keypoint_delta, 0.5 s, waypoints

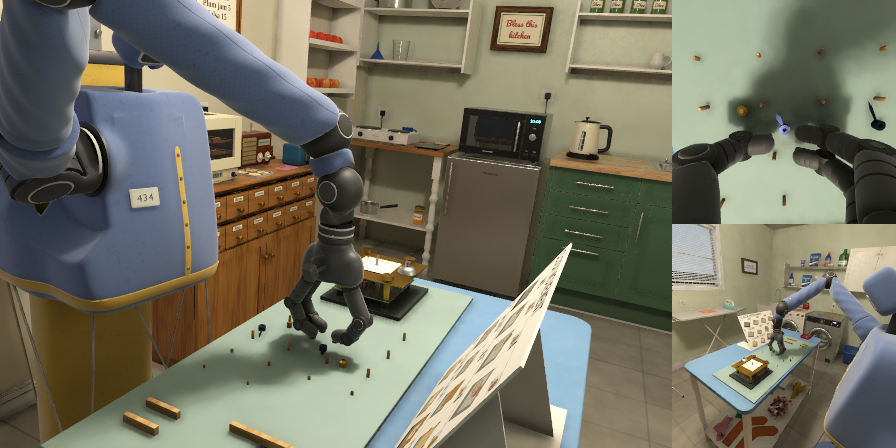R 19 441 858, -1 100 0, -83 -1 55, 22, tips 0 -23 158, 15 21 160, -15 22 160. Base. Camera 472, 2 26 96, 100 -8 0

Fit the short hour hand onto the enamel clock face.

R500520500503499498496499503t500499500i500500500m500500500
